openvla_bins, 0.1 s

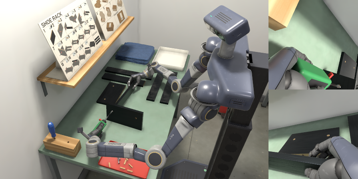R -17 -14 1710, -33 91 -27, -93 -26 26, 9, tips 18 37 124, 25 61 125, 3 60 124, -13 60 121, -26 60 109. L -198 215 1330, 39 -49 78, 66 -44 -61, 35, tips 17 -21 124, 15 -72 125, 4 -70 125, -14 -63 121, -28 -67 109. Base. Camera 1093, 0 -79 -62

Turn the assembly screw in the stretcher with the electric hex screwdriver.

128 128 128 128 128 128 0 128 128 128 128 128 128 128 128 128 128 128 128 128 128 128 128 128 128 127 128 128 53 128 128 128 127 130 127 128 128 128 128 125 129 128 128 128 128 128 128
